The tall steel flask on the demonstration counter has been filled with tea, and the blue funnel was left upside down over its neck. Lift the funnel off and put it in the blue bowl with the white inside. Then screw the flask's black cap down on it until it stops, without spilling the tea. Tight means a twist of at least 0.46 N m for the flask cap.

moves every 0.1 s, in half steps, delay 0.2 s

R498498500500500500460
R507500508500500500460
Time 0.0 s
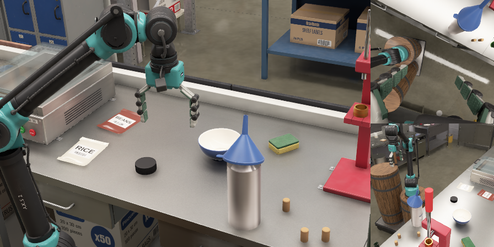C529 R482692584500600500596500471116

R523504523500500500460
R539510541
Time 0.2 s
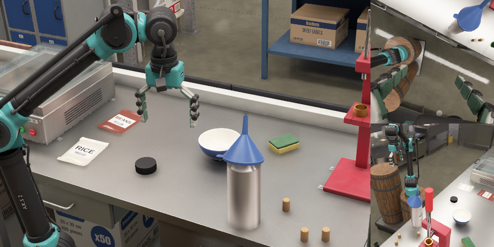C529 R484692585500600500596500471116

R555514554
R564516562500500500460
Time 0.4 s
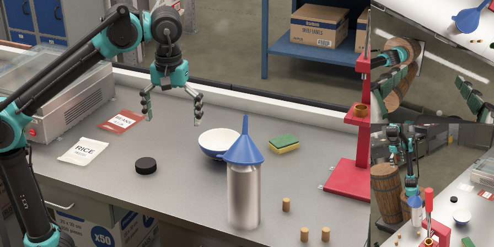C529 R487693589500600499596500471109

R566516566500500500463
R566516566
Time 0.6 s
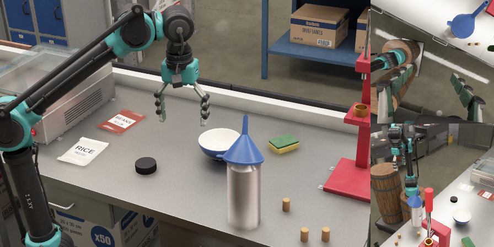C529 R495695596499600499596500471083

R566516566
R566516566
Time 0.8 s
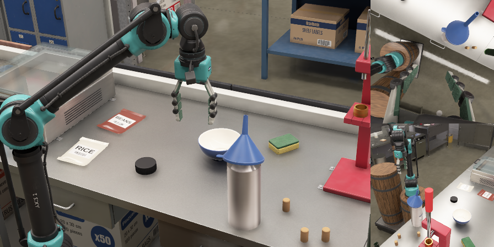C529 R502697603499600499596500471066

R566516566
R568516564
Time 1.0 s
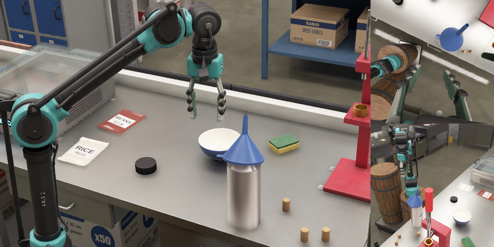C529 R510699611499600499596500471060

R566516564
R564516564
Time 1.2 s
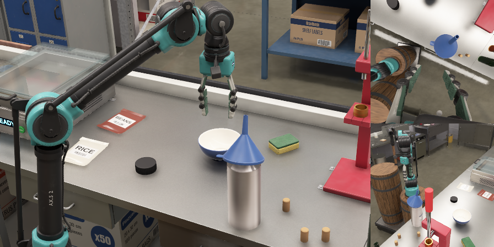C529 R518702618499600499596500471060

R560514562
R549510549
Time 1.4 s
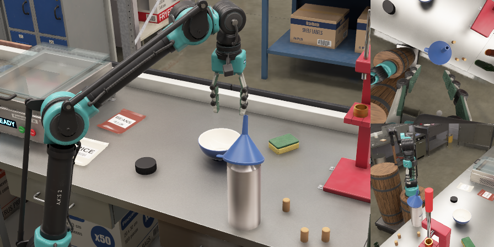C529 R525704625499600499596500471060

R534506534
R517502519
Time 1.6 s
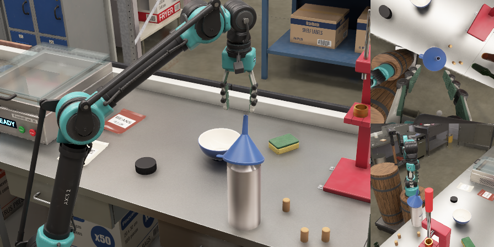C529 R532705631499600499596500471060

R503500508
R498498500
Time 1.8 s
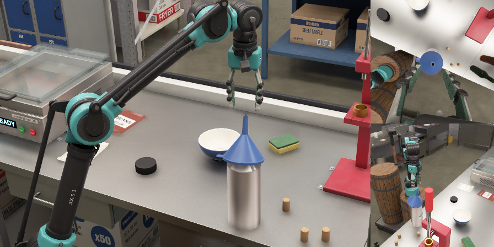C529 R534706634499600499596500471060

hold
hold
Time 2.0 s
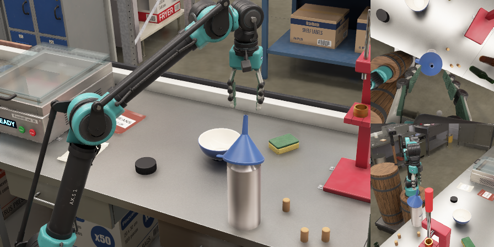C529 R534706634499600499596500471060

hold
hold
R494494498
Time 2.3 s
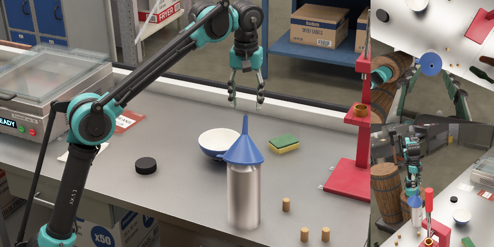C529 R534706634500600499596500471060

R494492498
hold
hold
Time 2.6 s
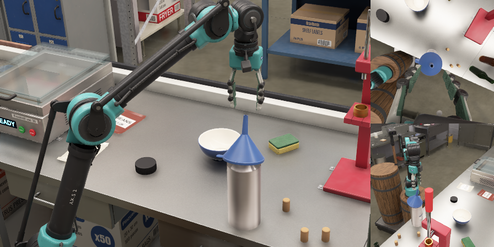C529 R534706634500600499596500471060

R496518498500500500474
R494538498
